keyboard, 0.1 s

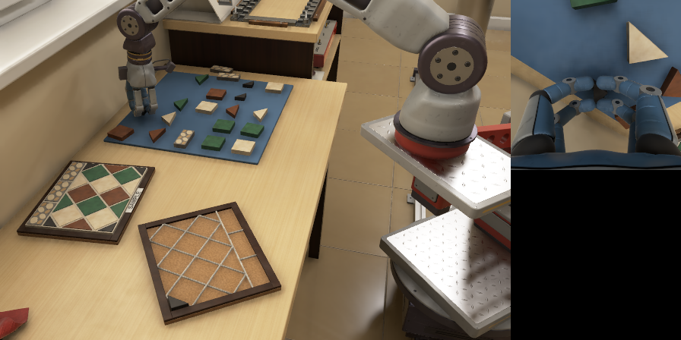R -306 647 1157, -11 99 3, 44 8 -90, 3, tips 18 -10 130, 18 9 131, -18 9 131, -18 -9 130. Base. Camera 670, 0 59 81, 100 0 0

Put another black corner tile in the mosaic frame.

> d5 r10 w8 x3
